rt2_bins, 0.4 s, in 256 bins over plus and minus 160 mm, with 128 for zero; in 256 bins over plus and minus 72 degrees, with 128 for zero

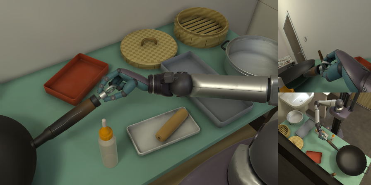R 513 119 1038, 1 94 -34, 89 15 43, 13, tips 13 31 124, 23 60 125, 6 58 125, -10 43 56, -22 42 51. Base. Camera 13 307 1620, 57 -36 -74, -52 -85 1

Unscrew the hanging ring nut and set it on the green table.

0 128 129 129 128 128 128 255 129 129 128 128 128 128 128 129 128 128 128 128 128 128 128 128 128 128
